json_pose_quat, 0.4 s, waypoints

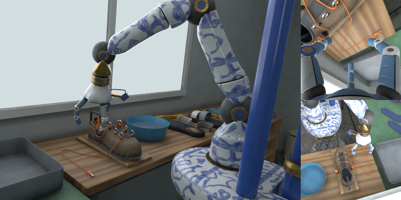R 455 263 153, 20 -5 -98, -34 93 -11, 96, tips 0 -60 147, 46 27 147, -46 27 147. Base. Camera -271 763 431, 67 -72 -20, -71 -69 9
{"arm": {"position": [0.455, 0.263, 0.153], "rotation": [0.094, -0.176, 0.979, -0.041], "gripper": 0.096, "thumb": [0.000, -0.060, 0.147], "index": [0.046, 0.027, 0.147], "middle": [-0.046, 0.027, 0.147]}, "base": [0.000, 0.000, 0.000]}

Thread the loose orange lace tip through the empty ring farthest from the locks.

{"arm": {"position": [0.412, 0.299, 0.125], "rotation": [0.050, -0.475, 0.878, -0.038], "gripper": 0.065, "thumb": [0.000, -0.047, 0.147], "index": [0.031, 0.018, 0.147], "middle": [-0.030, 0.017, 0.147]}}
